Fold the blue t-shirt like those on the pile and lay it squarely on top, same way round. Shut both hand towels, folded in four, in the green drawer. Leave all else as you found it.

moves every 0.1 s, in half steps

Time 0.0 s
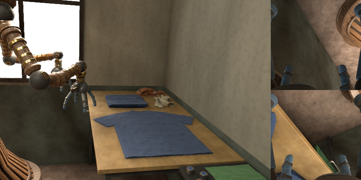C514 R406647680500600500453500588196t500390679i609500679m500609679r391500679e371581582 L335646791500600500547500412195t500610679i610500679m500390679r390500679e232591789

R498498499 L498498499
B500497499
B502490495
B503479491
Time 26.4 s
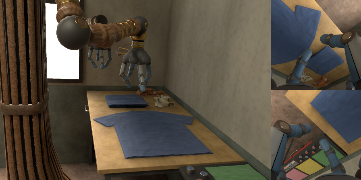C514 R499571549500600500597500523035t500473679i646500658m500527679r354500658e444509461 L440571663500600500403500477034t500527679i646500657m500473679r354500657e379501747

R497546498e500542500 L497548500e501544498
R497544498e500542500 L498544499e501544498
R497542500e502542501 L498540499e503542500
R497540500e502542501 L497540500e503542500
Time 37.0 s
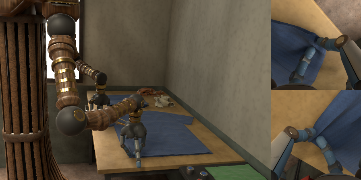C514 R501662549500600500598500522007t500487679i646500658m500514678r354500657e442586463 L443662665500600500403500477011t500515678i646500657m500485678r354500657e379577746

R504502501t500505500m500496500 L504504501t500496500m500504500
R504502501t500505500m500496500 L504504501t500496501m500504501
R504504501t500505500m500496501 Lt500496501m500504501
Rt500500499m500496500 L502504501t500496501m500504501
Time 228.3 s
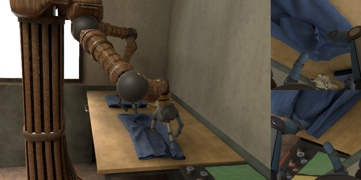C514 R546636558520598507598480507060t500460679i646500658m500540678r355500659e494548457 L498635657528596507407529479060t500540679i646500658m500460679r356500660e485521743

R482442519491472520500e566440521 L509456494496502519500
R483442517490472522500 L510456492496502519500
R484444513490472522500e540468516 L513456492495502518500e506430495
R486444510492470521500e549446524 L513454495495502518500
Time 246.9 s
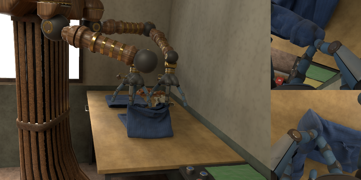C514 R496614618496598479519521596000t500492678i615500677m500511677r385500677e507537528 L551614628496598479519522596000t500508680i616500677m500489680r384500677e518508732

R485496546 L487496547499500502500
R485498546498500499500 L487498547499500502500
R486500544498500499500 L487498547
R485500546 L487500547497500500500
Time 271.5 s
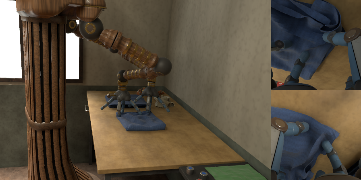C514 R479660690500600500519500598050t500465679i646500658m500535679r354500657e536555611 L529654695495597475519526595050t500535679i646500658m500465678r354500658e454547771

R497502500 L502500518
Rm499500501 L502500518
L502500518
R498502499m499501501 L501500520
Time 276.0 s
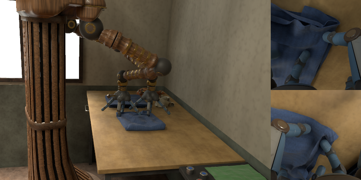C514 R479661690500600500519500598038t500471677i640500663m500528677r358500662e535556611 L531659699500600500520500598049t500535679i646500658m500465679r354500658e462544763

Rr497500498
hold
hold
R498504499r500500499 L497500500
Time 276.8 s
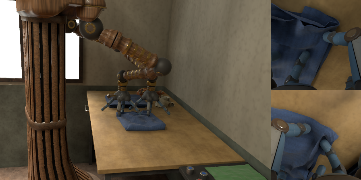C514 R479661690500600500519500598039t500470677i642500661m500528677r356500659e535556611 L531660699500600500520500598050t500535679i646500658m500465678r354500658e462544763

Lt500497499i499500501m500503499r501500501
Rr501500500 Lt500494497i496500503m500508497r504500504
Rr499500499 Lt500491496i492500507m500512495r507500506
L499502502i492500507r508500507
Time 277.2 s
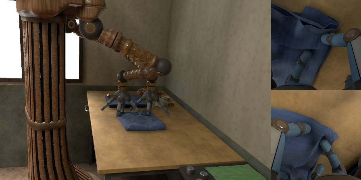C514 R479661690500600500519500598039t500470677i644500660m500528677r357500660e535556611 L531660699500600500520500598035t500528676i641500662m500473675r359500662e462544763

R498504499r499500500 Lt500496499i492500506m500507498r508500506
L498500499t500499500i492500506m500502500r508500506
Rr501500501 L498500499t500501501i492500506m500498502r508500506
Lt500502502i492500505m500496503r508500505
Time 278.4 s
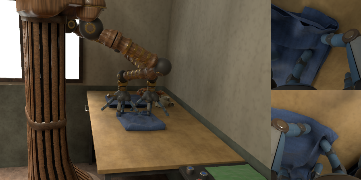C514 R479661690500600500519500598038t500470677i644500660m500528677r358500662e535556611 L531661699500600500520500598036t500529677i637500665m500473677r363500665e462544763

Li503500497r496500497
L497502500i503500498m500496502r496500497
L497502500t500502501i503500498
hold
L498504499i501500499r499500499
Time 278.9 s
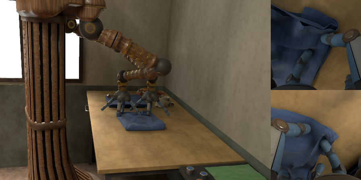C514 R479661690500600500519500598038t500470677i644500660m500528677r358500662e535556611 L531661699500600500520500598036t500529677i642500661m499473677r359500661e462545763

Li502500498
Lr499500499
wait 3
Rt500500501m500499500r498500498 Lt500499500m500499501
Rt500503499i498500502m500494498r500500499 Lt500496499i501500499m500504499r504500503
Rt500507498i494500505m500489496r504500503 Lt500492497i497500503m500509496r508500506
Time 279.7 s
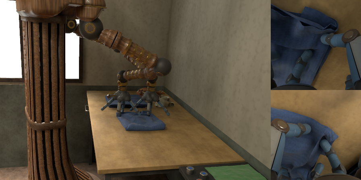C514 R479661690500600500519500598036t500471677i643500660m500527677r360500663e535556611 L531661699500600500520500598034t500528677i641500662m500474676r358500661e462545763

R497502500i491500507m500490496r506500505 Li494500505m500509496
R497502500t500505498i491500507r505500504 Lt500494498i493500505m500508497r508500506
Rt500504499i492500506m500495498r504500503 Li493500505r508500505
R497502500i492500505r504500502 Li494500504r508500505
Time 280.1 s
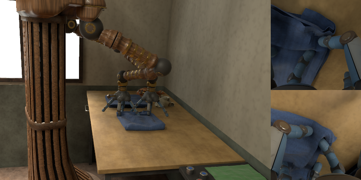C514 R479661690500600500519500598022t500477675i634500668m500518673r367500668e535556611 L531661699500600500520500598018t500521675i633500668m500483673r368500668e462545763

Rr503500502 L497502500t500497499i494500504m500503499r508500505
Rt500503499m500497499r502500501 Li494500504r508500505
R498502499i494500503r505500503 Li495500503r509500505
Ri493500504r505500503 Lt500498500m500502500r508500504
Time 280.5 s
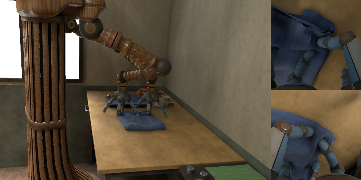C514 R479661690500600500519500598017t500479674i627500672m500516673r371500671e535556611 L531662699500600500520500598014t500519674i627500672m500485672r377500674e462545763

R497502500t500502500i493500504m500498500r505500503 L498502499r506500503
Ri494500503r504500502 Li498500501r504500502
Lt500498500i498500501m500502500
Rt500502499m500497499r503500501 Li497500501
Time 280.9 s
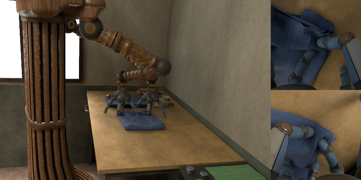C514 R479661690501600500519500598015t500480675i618500676m500515673r376500674e535556611 L531662699500600500520500598012t500518675i624500674m500486673r384500677e462545763

Rt500503499i497500501r504500502 Lt500497499m500502499
Rr504500502 Li497500501m500503499r501500500
R497504500r505500502 Li496500502
Rt500502500i499500500m500498499 Li495500502
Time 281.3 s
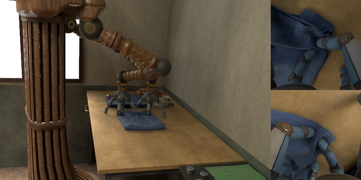C514 R479662690501600500519500598012t500482674i616500677m500514673r380500675e535556611 L531662699500600500520500598009t500516674i620500675m500488672r385500677e462545763

R498502499r504500502 L498502499t500498500
Rr504500502 Li497500501
R497502500m500497499
Lm500502500
R497504500t500502499 Lt500498499
hold
Rm500497499 Lm500503499
Rt500502500
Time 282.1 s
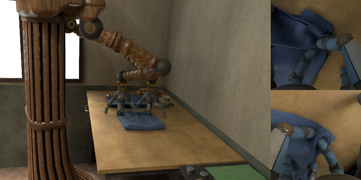C514 R479662690501600500519500598010t500483675i615500677m500513673r382500676e535556611 L531662699500600500520500598006t500515674i616500677m500489672r385500677e462545762

Lt500498500
hold
Rt500502499m500497499
Rt500503499 Lt500497499m500503499
hold
hold
Rm500496498
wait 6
R498500499
R498498499 L497498498
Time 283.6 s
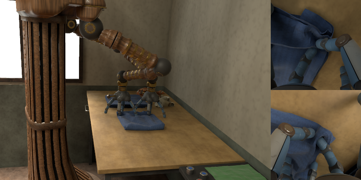C514 R479661690501600500519500598008t500484675i615500677m500512673r382500676e535556611 L531662699500600500520500598004t500513675i616500677m500490673r385500677e462545762

R498498499 L497496498
R498494499t500503499 L498494499t500498499
R497492498 L498490499
R497490498 L498488499t500498499
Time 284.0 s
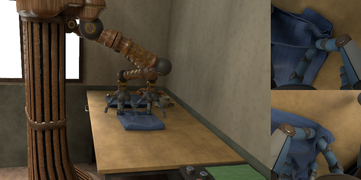C514 R479660690500600500519500598007t500485675i615500677m500511673r384500677e536556611 L531660698500600500520500598002t500512674i616500677m500490672r385500677e462545763

R498486499m500496499 L498486499m500503499
R500484497 L498482496
R498482496 L498480496
R498478496t500503499m500496498 L498480496t500498500
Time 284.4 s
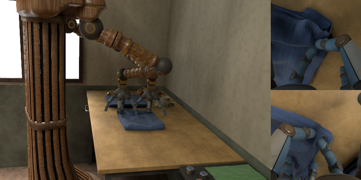C514 R479656690500600500519500598006t500485675i615500677m500511674r384500677e536554610 L531657698500600500520500598001t500512674i616500677m500491673r385500677e462543764

R500476497m500496498 L501476496
R500476497 L501474496
R499474494t500504499m500495498 L498474496t500497499m500503499
R499472494 L498472496
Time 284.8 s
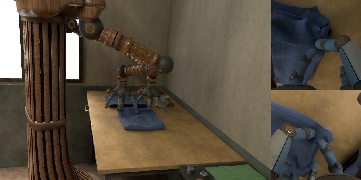C514 R479651689500600500519500598006t500486676i615500677m500511674r384500677e538552609 L531651697500600500520500598001t500511675i616500677m500491673r385500677e462541765

R500472497t500504498e510480500 L499470494m500504498e507482500
R498474496t500504498m500494497 L499472494t500497498
R498476496 L498476496
R500478497t500504498 L500478497
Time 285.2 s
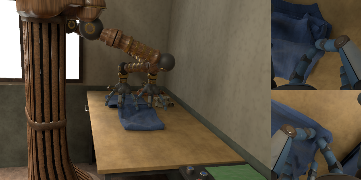C514 R479645688500600500520500598005t500486676i615500677m500510674r384500677e539548608 L531646696500600500520500598001t500511675i616500677m500491673r385500677e463537766

R498486499t500505498 L498486499
hold
Rm500494497
Rm500493496
Rt500505497
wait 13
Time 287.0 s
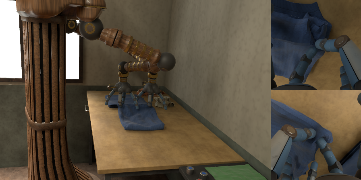C514 R479644688500600500519500598005t500487676i615500677m500511675r384500677e540548608 L531645696500600500520500598001t500511675i616500677m500491673r385500677e463536766

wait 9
R497504500 L498504499
R497510500 L498510499
R496512502 L498512499
R496514502 L498512499
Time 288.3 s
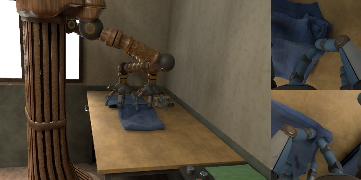C514 R479646688500600500519500598005t500487676i615500677m500511675r384500677e539549608 L532647696500600500520500598001t500511675i616500677m500491673r385500677e463538765

R496514502 L498514499
R498516503 L497516500
R498516503 L497516500
R497518500 L498516499
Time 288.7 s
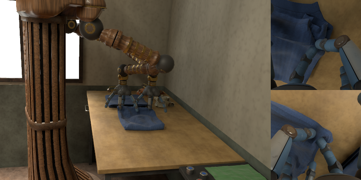C514 R479650689500600500519500598005t500487676i615500677m500511675r384500677e538551609 L532651696500600500520500598001t500511675i616500677m500491673r385500677e463540764

R497518500 L500516500e505508489
R498516503 L500516500
R498516503500500500500 L498516499
R497516500 L497518498
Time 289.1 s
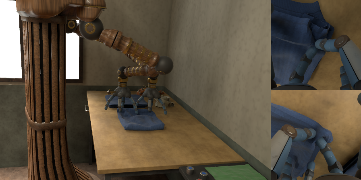C514 R479654689500600500519500598005t500487676i615500677m500511675r384500677e537553609 L532655696500600500520500598001t500511675i616500677m500491673r385500677e464542763

R497514500 L498516499500498500500
R498514503e498502506 L498514499
R498514503 L498512499
R497512500 L498510499
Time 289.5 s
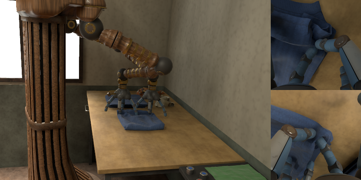C514 R479658690500600500519500598005t500487676i615500677m500511675r384500677e536554610 L532658696500600500519500598001t500511675i616500677m500491673r385500677e464544761

hold
R497500500 L497500500
hold
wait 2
Lt500501500i503500499m501500500r496500498
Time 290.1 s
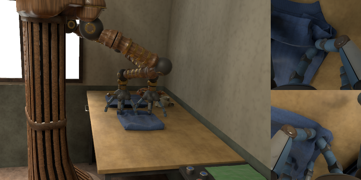C514 R479658690500600500519500598005t500487676i615500677m500511675r384500677e536555610 L532659696500600500519500598001t500511675i616500677m500491673r385500677e463544761

Lt500513502i515500492m500486503r485500492
Lt500525504i523500486m500472506r477500487
R498500499499500502500 Lt500527503i522500486m500470505r479500487
Lt500518502i516500489r485500489
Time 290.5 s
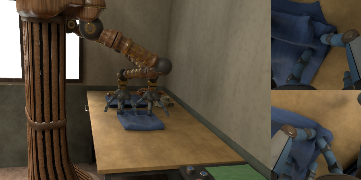C514 R479658690500600500519500598005t500487676i615500677m500511675r384500677e536555610 L532659696500600500519500598043t500533678i636500665m500470678r365500666e463544761

Li510500492m500489501r489500491
Lr493500494
hold
Li503500497m500498501
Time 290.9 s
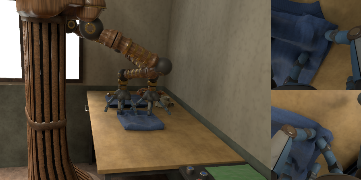C514 R479659690499600499519501598005t500487676i615500677m500511675r384500677e536555610 L532659696500600500519500598062t500541679i643500660m500459679r354500657e463544761

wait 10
Lm501499500
hold
hold
hold
Lm500499500
hold
hold
hold
Lm499499501
hold
hold
hold
Rt500504498i501500500m500494497 Lt500503500m500496500
Rt500495500i510500496m500504500r491500495 Lt500504500m500495500
Rt500479503i520500489m500522504r478500487 Lm500494500
Rt500475502i521500487m500533504
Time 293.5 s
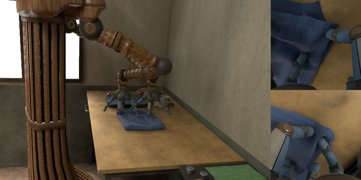C514 R479659690499600499519501598015t500480677i624500673m500515675r376500673e536555610 L532659696500600500519500598069t500544679i643500660m500456679r354500657e463544761

Rt500475502i516500489m500530504r484500489
Ri514500489r487500490 Lm500498500
Rr490500492
hold
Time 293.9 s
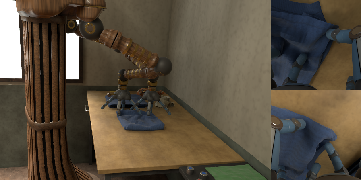C514 R479659690499600499519501598069t500456679i643500660m500544679r356500660e536555610 L532659696500600500519500598071t500544679i643500660m500454679r354500657e463544761

Lm500499500
hold
Lm501500500
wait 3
Lm500501500
hold
hold
Lm500500501
R498498499
R498494499
R498490499
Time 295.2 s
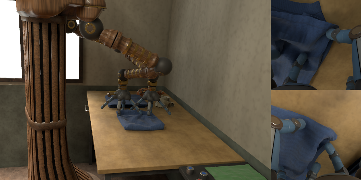C514 R479658690499600499519501598070t500456679i645500658m500545679r354500658e536555610 L532659696500600500519500598069t500544679i643500660m500455679r354500657e463544761

R498488499 Lm500500499
R500488497
R499492494
R499496494
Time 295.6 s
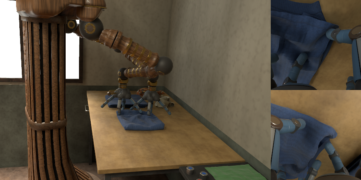C514 R479656689499600499519501598070t500456679i645500658m500545679r354500658e537554609 L532659696500600500519500598069t500544679i643500660m500456678r354500657e463544761

R500500490
R501500488
R500500486 Lm500500501
R499500487
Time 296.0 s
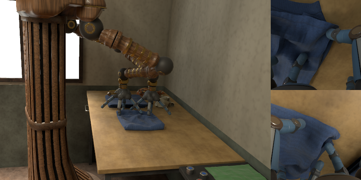C514 R479656687499600499519501598070t500456679i645500658m500545679r354500658e537554607 L532659696500600500519500598069t500544679i643500660m500455678r354500657e463544761

R499502492
R499504494
R500506497
R500508497
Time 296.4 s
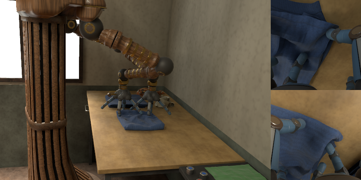C514 R480657685499600500519501598070t500456679i645500658m500545679r354500658e537554606 L532659696500600500519500598069t500544679i643500660m500456679r354500657e463544761

R500508497
R498508499
hold
hold
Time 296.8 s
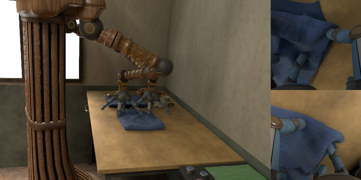C514 R480659685499600499519501598070t500456679i645500658m500545679r354500658e537555605 L532659696500600500519500598069t500544679i643500660m500456679r354500657e463544761

hold
R498500499
hold
L498500499
R497502500 L498502499
hold
L497502500m500499500
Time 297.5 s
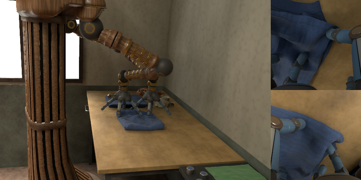C514 R480659685499600499519501598070t500456679i645500658m500545679r354500658e537555605 L532659696500600500519500598069t500544679i643500660m500456679r354500657e463545761

R498502499
L497502500
hold
R497502500 L498502499
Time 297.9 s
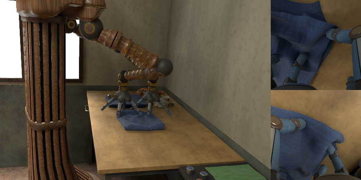C514 R480660685499600499519501598070t500456679i645500658m500545679r354500658e537555605 L532660696500600500519500598069t500544679i643500660m500455679r354500657e463545761

hold
Rt500499501 L497502500m499499499
R500502500
L497502500m499499500
